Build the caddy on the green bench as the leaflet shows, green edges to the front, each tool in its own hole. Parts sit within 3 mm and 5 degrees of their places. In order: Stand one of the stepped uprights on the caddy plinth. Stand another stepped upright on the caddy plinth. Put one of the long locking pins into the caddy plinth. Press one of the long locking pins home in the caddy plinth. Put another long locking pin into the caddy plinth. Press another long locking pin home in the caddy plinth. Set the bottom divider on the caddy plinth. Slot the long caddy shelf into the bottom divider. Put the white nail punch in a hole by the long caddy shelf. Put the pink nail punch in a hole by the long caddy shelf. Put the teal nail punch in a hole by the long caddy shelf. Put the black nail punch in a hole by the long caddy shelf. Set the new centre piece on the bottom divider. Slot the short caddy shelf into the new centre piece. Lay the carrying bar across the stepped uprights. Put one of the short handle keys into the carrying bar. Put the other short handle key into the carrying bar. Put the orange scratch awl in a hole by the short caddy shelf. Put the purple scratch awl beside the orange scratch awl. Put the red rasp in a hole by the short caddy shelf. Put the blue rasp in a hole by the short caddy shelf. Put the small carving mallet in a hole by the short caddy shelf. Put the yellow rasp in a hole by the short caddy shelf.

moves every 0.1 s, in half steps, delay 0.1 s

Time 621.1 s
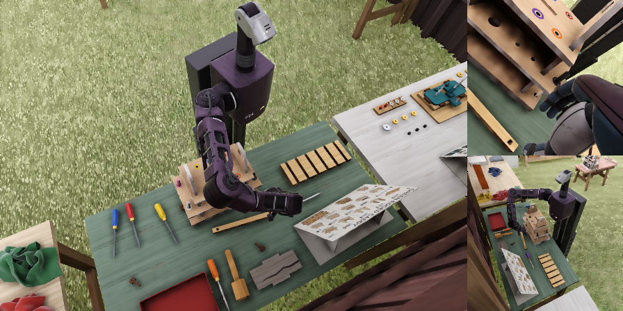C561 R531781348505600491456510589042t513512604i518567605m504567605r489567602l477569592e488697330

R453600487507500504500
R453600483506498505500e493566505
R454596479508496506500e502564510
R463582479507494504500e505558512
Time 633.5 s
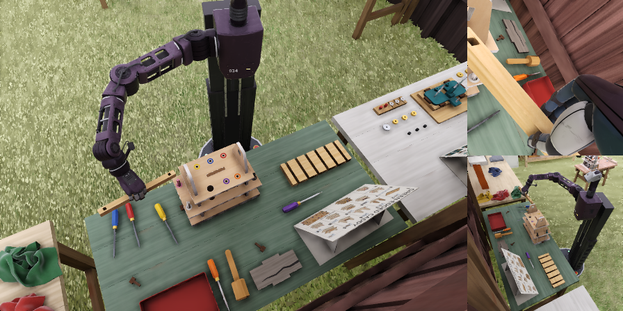C561 R418748348489599492576503435014t512523604i517551606m502548606r489545602l477543591e405693431

R513506502
hold
hold
hold
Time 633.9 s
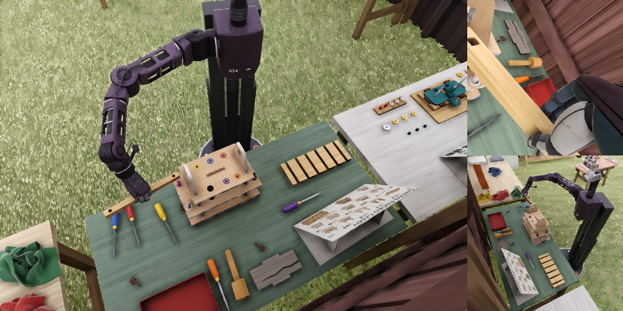C561 R418749348490599492576503435014t512523604i517551606m502548606r489545602l477543591e406694430

R517500506499508497500
R528504512500512496500
R523502512499510497500
R512498508
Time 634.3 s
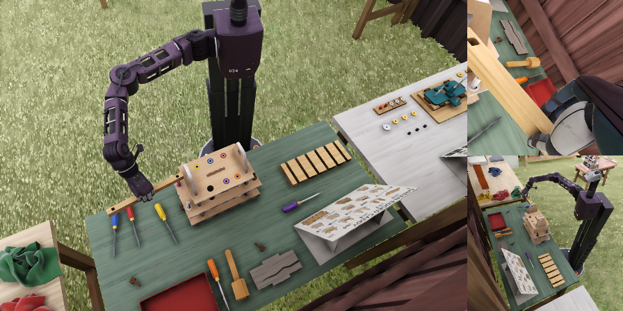C561 R422749350491599493572501431014t512523604i517551606m502548606r489545602l477543591e404693432

hold
hold
hold
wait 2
R507498504
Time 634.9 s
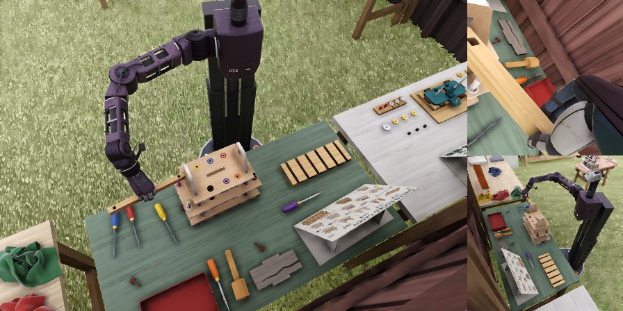C561 R422749350491599493572501431014t512523604i517551606m502548606r489545602l477543591e404693432

R509498504i499477489
R510498507502500501500
R510498507
R509496504i498479490r501493496
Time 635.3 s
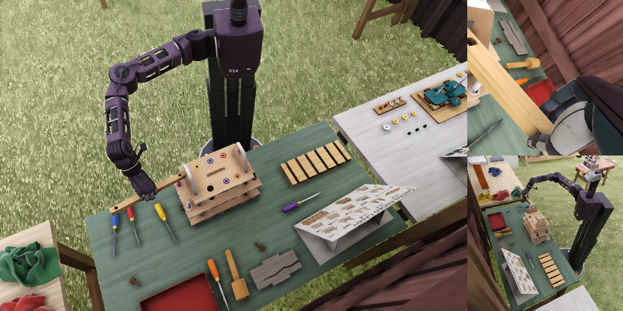C561 R424749350491599493572502431014t512522605i519550606m502548606r489545603l477543592e404693433

R509492500
R508492497
R508492497
R508492497
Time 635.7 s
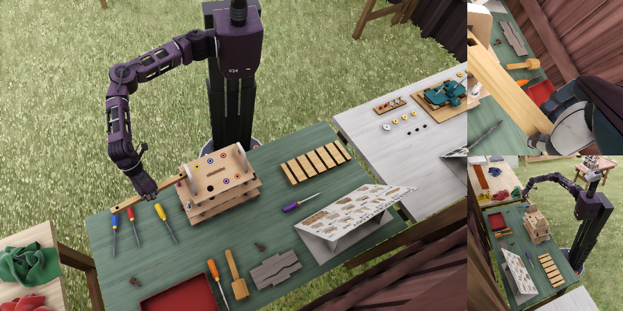C561 R425749350491599493572502431014t512522604i518550606m502548606r489545602l477543591e404693432

R505490498
R505490498
R505492498
R504498502501502498500
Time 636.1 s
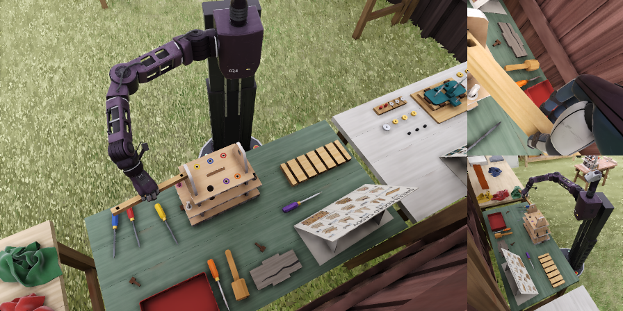C561 R426747349491599493572502431014t512522605i518550606m502548606r489545602l477543591e405692431

R501502507503506495500i498478490r501494497
R497506510503508495500
R496506512502508492500
R498506513504506493500
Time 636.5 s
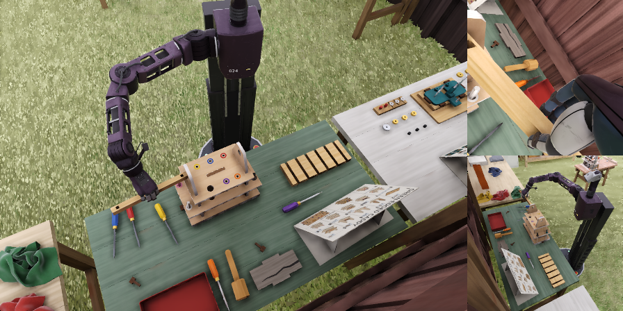C561 R425748350494600495569501428014t512522605i518550606m502548606r489545602l477543591e404693432

R501506512503506495500
R502506510503506495500
R501506512503508495500
R499506511503508495500
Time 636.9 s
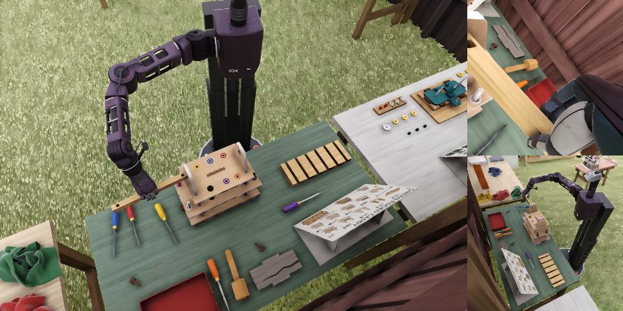C561 R425750352498600498566499425014t512522605i518550606m502548606r489545602l477543591e403694434

R499506511503506495500e496498509
R501506512503504495500e496498509
R504504511502504496500
R505506512501504498500
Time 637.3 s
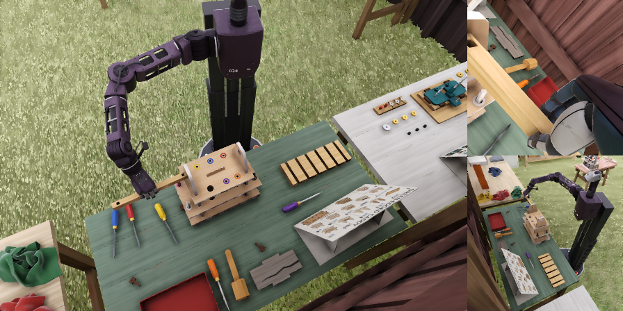C561 R425752354502600499563498422014t512522605i518550606m502548606r489545602l477543591e402694435

R505504512501504498500
R507504513
R510502512
R510500507t502536483i499477489r501495498
